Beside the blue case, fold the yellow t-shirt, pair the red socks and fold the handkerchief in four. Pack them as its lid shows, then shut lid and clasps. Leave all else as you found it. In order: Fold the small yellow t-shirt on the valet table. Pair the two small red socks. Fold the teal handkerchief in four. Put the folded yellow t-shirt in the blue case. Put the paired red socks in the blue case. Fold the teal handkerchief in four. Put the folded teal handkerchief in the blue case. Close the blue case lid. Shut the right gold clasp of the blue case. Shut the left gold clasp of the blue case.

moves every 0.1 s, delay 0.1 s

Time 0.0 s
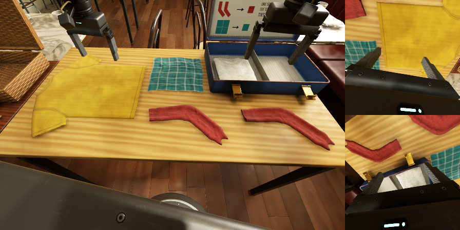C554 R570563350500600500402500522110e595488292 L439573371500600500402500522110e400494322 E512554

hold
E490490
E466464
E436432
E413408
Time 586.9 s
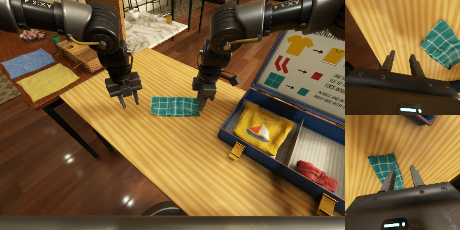C552 R527611354493600500501500400040e583517327 L459611354500600500592500538040e410516326 E500552

R493500508500487499503 L498498499
R493500508501488499500 L498498499
R493501507500488500500 L498497499
R494501507500488500500 L498498499
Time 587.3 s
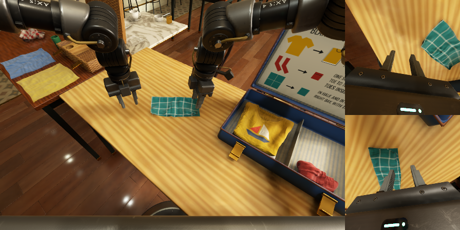C552 R524611357494600499519500402043e578517328 L458610354500600500592500538040e409515325 E500552

R494501508500488500500 L498498499
R494501508501488499500 L497498498
R494501507501488499500 L496497498
R494501507501488499500 L496497498
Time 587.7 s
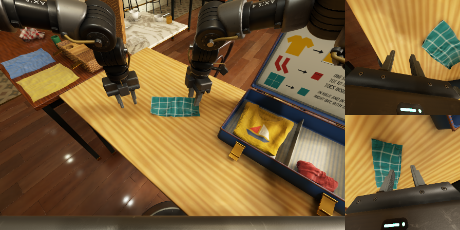C552 R522612360495600498536500407043e573517329 L457609353500600500592500538040e408515325 E500552

R494501507500488500500 L497497499
R494502507500489500500 L498497499
R494502507501489500503e487497499 L497497499
R494502506501489499500 L496497498
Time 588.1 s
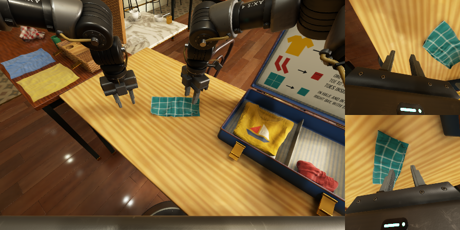C552 R519612363496600497551500414043e568517329 L456608353500600500592500538040e407514324 E500552

R494501506501489499500 L496497498
R494502506500489500500 L496497499
R495502507500489500500 L497497499
R495503507500489500500 L497497499500500501500
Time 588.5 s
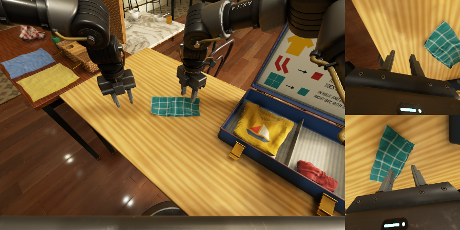C552 R517613366497600498564500423046e562517329 L454607352500600500592500538040e405513323 E500552

R495502506501489500500 L497497498
R494503506501489500500 L497498498
R494503505501489499500e492508502 L497498498
R493504506501489499500 L497497499
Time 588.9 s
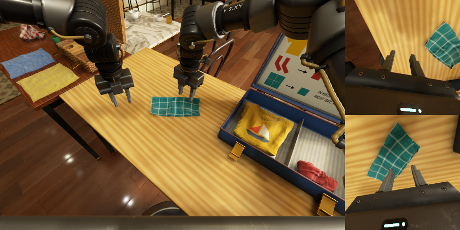C552 R515614369498600498576500435046e558518329 L453606352499600500592501538040e404513323 E500552

R494505506500489500503 L497497499
R494505506500488500500 L497497499
R494505506501488500500 L498498499
R493506506501488500500e491510502 L498498499
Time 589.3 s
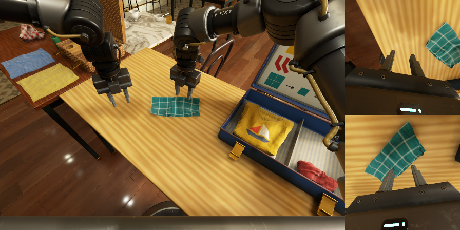C552 R512616371499600498585500448049e553521330 L452605351499600500592501538040e403512322 E500552

R494507505501489499500e493514503 L498498499
R494507505501490499500 L498498499
R494506505501490500500 L498498499
R494506505501490500500e492508501 L498498499
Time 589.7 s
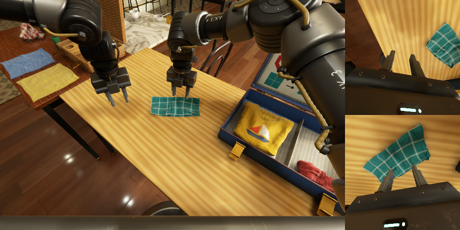C552 R509619373500600499593500463049e549525330 L451604351499600500592501538040e402511321 E500552

R494507505501490500500e493512502 L498498499
R493510505501489500500e491515502
R494512505500488500500e490515501
R495512504500490500500e492514501
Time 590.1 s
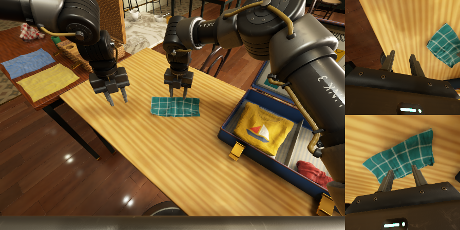C552 R507622376500600500597500477049e546530331 L450603351499600500592500538040e401511321 E500552

R497511503500493500500e495512501
R498511501501495500500e497513502
R499512501501496500500
R499512501500496500500
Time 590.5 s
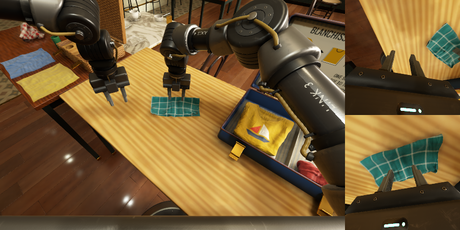C552 R505627377500600500599500489049e543535331 L450603351499600500592500538040e401511321 E500552

R500511502500497500500
R499511501500498500500 L500500499
R499511500500498500500
R499511500500498500500
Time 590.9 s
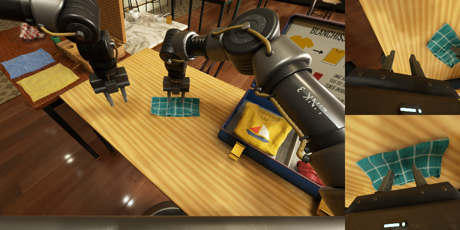C552 R505632378500600500600500493049e542539332 L450604350499600500592501538040e401511321 E500552

R500510501
R500507500
hold
hold
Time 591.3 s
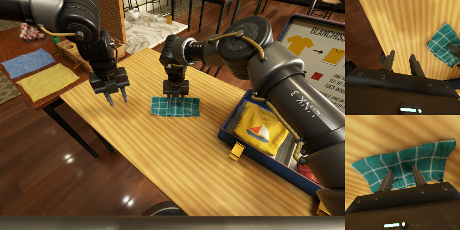C552 R505636378500600500600500495049e541542332 L450604350499600500592501538040e401511321 E500552

hold
R500500500
R500502500
R500503500
R500504500
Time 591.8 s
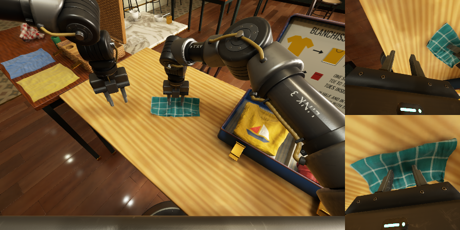C552 R505636378500600500600500495049e541543332 L450604350499600500592501538040e401511321 E500552

R500504500
R500504500
R500504500
R501504500
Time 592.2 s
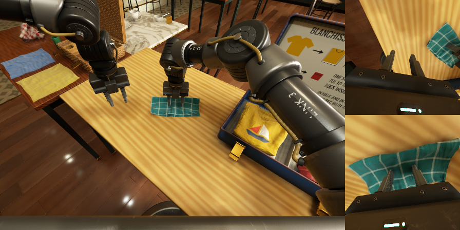C552 R505638378500600500600500495049e541544332 L450604350499600500592501538040e401511321 E500552

R501504500
R500504500
hold
hold
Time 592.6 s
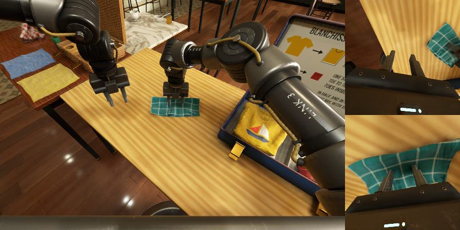C552 R505639378500600500600500495049e541545332 L450603351499600500592500538040e401511321 E500552

R501504500500500500496
hold
hold
hold
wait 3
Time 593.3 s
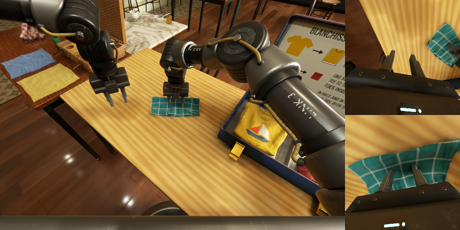C552 R505639378500600500600500495049e541544332 L450603351499600500592500538040e401511321 E500552

hold
R500504500500500500495
hold
hold
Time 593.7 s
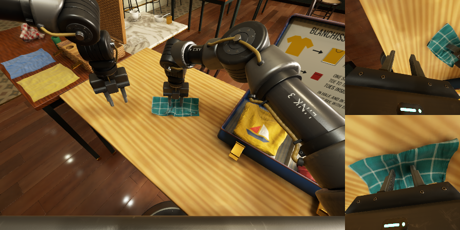C552 R505639378500600500600500495041e541544332 L450603351499600500592500538040e401511321 E500552

hold
R500504499499500500495
hold
hold
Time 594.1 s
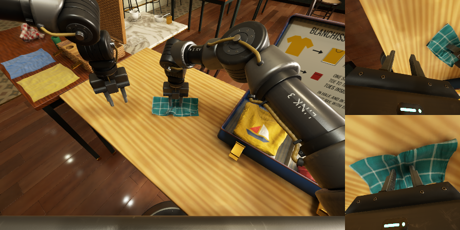C552 R505639378500600500600500495036e541544332 L450603350499600500592501538040e401511321 E500552

hold
R501504500500500500495
hold
hold
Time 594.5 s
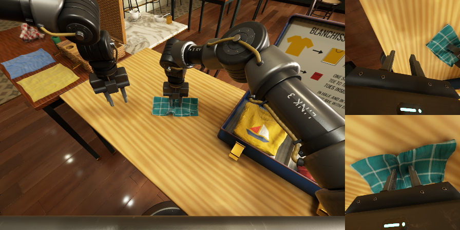C552 R505639378500600500600500495032e541545332 L450603351499600500592500538040e401511321 E500552

hold
R500504500500500500495
hold
hold
hold
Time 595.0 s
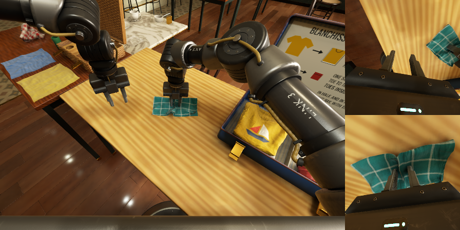C552 R505639378500600500600500495027e541544332 L450603351499600500592501538040e401511321 E500552

R501504499499500500495
hold
hold
hold
R500504500500500500495
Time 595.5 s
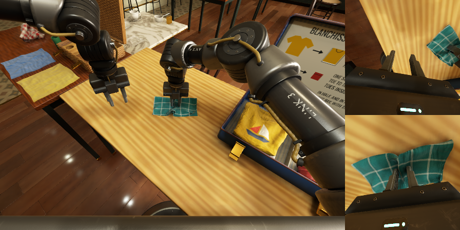C552 R505639378500600500600500495023e541545332 L450603350499600500592500538040e401511321 E500552

hold
hold
hold
R501504499500500500495
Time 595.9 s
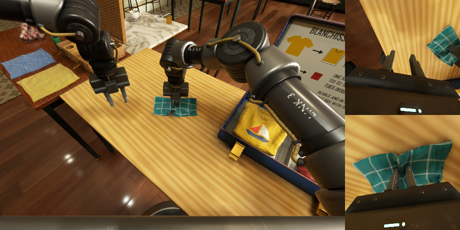C552 R505639378500600500600500495018e541545332 L450603351499600500592500538040e401511321 E500552

hold
hold
hold
R500504500499500500495
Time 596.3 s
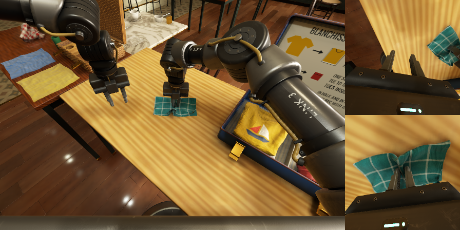C552 R505639378500600501600500495014e541544332 L450603350499600500592500538040e401511321 E500552

hold
hold
hold
R501504499500499500495
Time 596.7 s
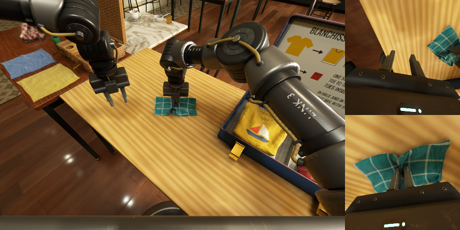C552 R505639378500600500600500494011e541545332 L450603351499600500592500538040e401511321 E500552

R501504499500499500495
R501504500500500500495
R501504500500500500495
hold
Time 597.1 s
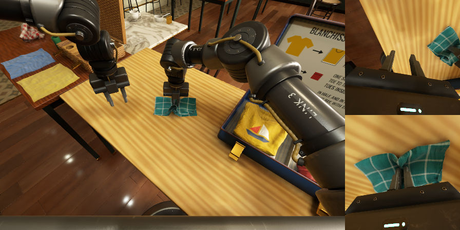C552 R505639378500600500600500495009e541544332 L450603351499600500592500538040e401511321 E500552

hold
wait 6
R500503499499501499500
hold
R500501499e499504500
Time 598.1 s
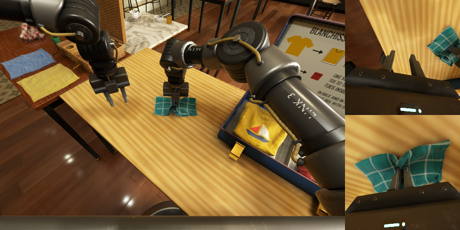C552 R505638378500600500600500494009e541545332 L450603350499600500592501538040e401511321 E500552

R501500499e503505502
R501498500
R501495500
R500492500
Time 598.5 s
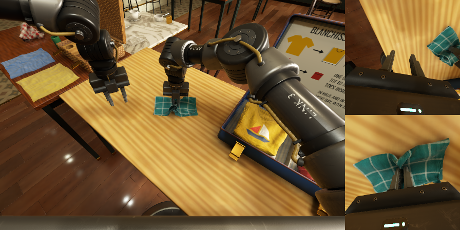C552 R505638378500600499600500494009e541545332 L450603350499600500592501538040e401511321 E500552

R500490500
R500488500
R500486499
R500484499
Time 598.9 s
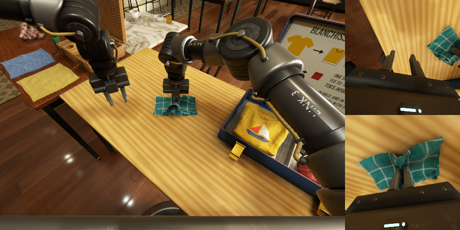C552 R505633378500600500600500494009e541543332 L450603350499600500592501538040e401511321 E500552

R500482500
R499481500
R500480500 L500500500
R500479500
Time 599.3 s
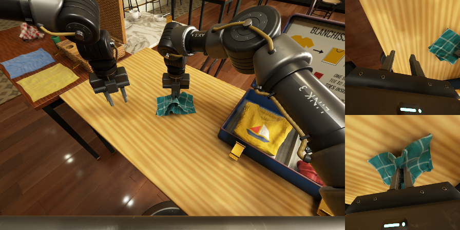C552 R505626378500600500600500494009e542538331 L450603350499600500592501538040e401511321 E500552

R500479500
R500479500
R500479500
R500478499
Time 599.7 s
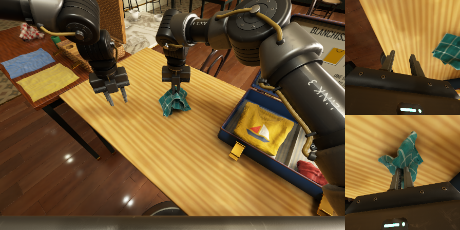C552 R505617378500600500600500494009e542532330 L450603350499600500592501538040e401511321 E500552

R500479500
R500480500
R500482500e498487496
R500483500e498487496
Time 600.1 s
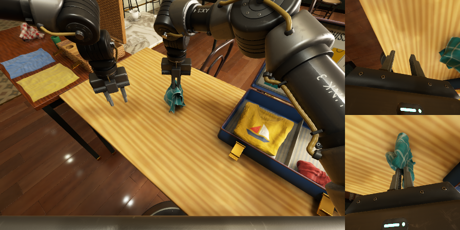C552 R505609378500600500600500494009e542527329 L450603350499600500592501538040e401511321 E500552

R500485499e499489496
R500488499e499492497
R500490500
hold
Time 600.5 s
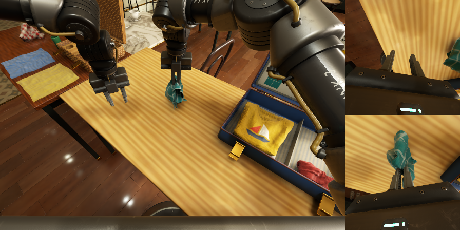C552 R504603378500600500600500494009e541522328 L450603350499600500592501538040e401511321 E500552

R500498500
hold
hold
hold
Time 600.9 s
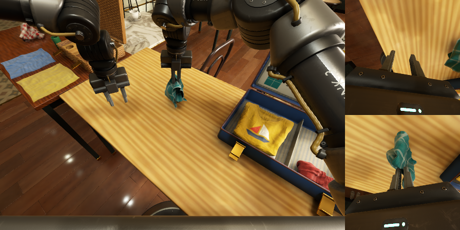C552 R504602378501600499600499494009e541521327 L450603350499600500592501538040e401511321 E500552

hold
hold
hold
hold
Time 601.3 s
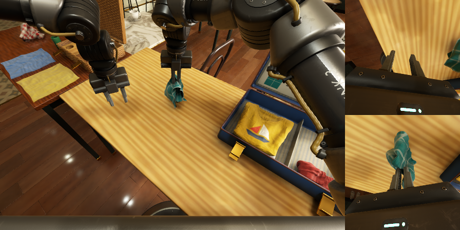C552 R504602378500600500600499494009e541521327 L450603350499600500592501538040e401511321 E500552

hold
hold
R501499501501497499500
R502498503502493499500
R502496504502491499500
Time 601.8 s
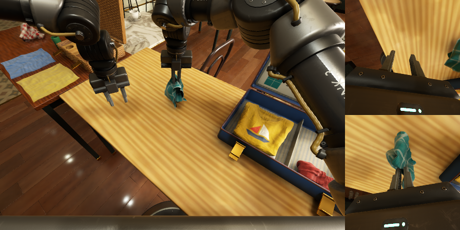C552 R505602378501600500600499497009e541521327 L450603350499600500592501538040e401511321 E500552

R502496504502491498500
R502496504503490498500
R502496505503489498500
R503495505503488498500
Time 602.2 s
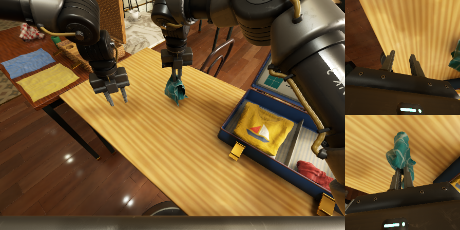C552 R506600380503600504599496511009e540519326 L450603350499600500592501538040e401511321 E500552

R503495505503487497500
R503495506503486497500
R502494506504485497500
R503494506504485497500e503496499
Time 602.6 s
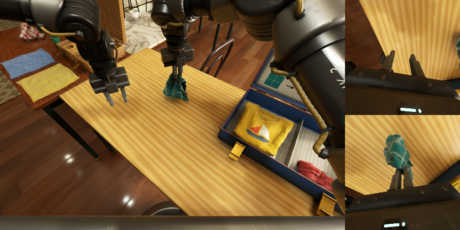C552 R507598382506599509595491530009e539517325 L450603350499600500592501538040e401511321 E500552

R503494507504484497500e504497500
R503495507504484497500e505497500
R503494507504483497500e506496500
R503494507504483497500e506496500
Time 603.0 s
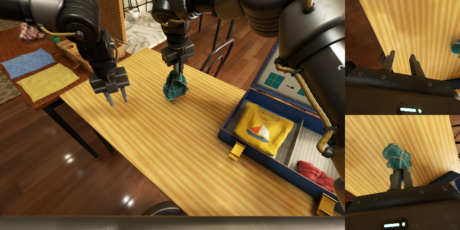C552 R508596385508598517585485550008e541515325 L450603350499600500592501538040e401511321 E500552

R503493508504483497500e507495500
R503493508504483497500e508496501
R503493508504482497500e509495500
R503493507505482497500
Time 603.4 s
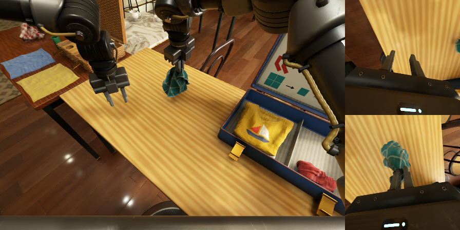C552 R509594388507597524569478569008e544514325 L450604350499600500592501538040e401511321 E500552

R503493507505482496500
R502493507504483496500
R502493507504483497500
R502494508504483497500e512495500
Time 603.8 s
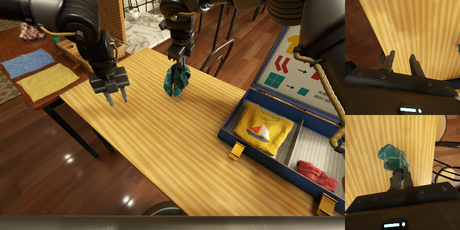C552 R510591392505595532548470582008e547510324 L450603350499600500592501538040e401511321 E500552

R503494508504483497500e513498502
R503494507504483497500e512498501
R502494506504484497500
R501494506504485497500
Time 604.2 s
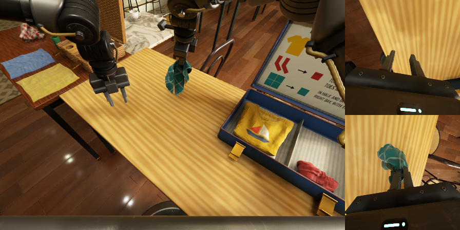C552 R511588395501593538525463590008e552508324 L450603350499600500592501538040e401511321 E500552

R501493506504485497500
R501494505503486498500
R502495505503487498500e511499501
R502496505503488498500e512502503
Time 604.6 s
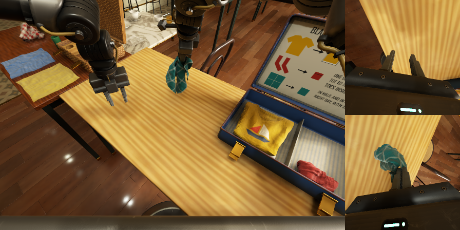C552 R512585397496591542505458591002e555506323 L450603350499600500592500538040e401511321 E500552

R501496505503488498500e511501502
R501496504503489498500
R501496503502490498500
R501496503502491498500
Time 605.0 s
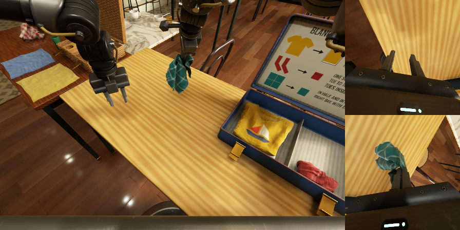C552 R512584399491589545488454588002e559506324 L450603350499600500592501538040e401511321 E500552

R501496503502492499500
R501498502501495499500
hold
hold
